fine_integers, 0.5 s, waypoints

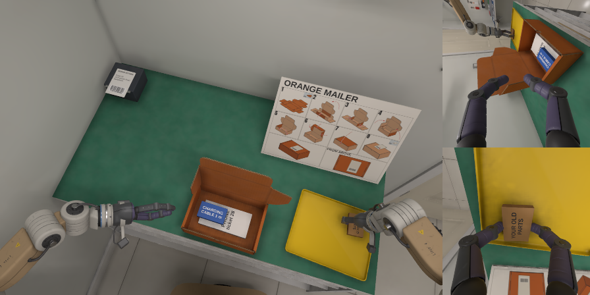R 465 -417 819, 14 -2 -99, 13 99 0, 43, tips 0 -29 145, 0 31 146. L 411 172 996, 25 -91 -34, -10 33 -94, 26, tips 0 21 146, 0 -21 147. Base. Camera 214 6 1896, 41 4 -91, 10 -100 0
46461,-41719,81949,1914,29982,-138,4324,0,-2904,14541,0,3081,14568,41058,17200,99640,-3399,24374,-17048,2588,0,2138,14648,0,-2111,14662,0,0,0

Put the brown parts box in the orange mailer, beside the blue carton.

44902,-41346,86017,-152,30044,2,2835,0,-957,13948,0,234,13670,41069,17183,99646,-3398,24365,-17056,2594,0,2115,14576,0,-2123,14702,0,9,2
